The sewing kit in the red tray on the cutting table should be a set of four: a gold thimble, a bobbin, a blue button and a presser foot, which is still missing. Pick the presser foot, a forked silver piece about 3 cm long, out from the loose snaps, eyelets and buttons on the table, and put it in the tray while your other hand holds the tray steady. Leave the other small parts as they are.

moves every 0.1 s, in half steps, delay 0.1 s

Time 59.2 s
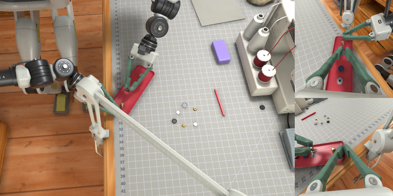C564 R468740349573554459451500413001e339683348 L479731370459560432414500552006e536621457

hold
hold
L501500498
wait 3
L498512499
L497522498
L498526496
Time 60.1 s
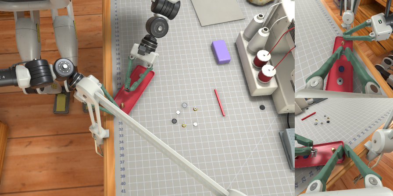C564 R468740349573554459451500413001e339683348 L479733370458560432415500552006e537623456

L500524497
L500520500
L500516500500500500517
L501510498
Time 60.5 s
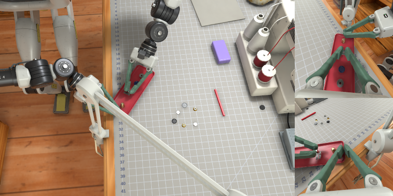C564 R468740349573554459451500413001e339683348 L478737369458560432415500552006e538627454

hold
L500502500
hold
hold
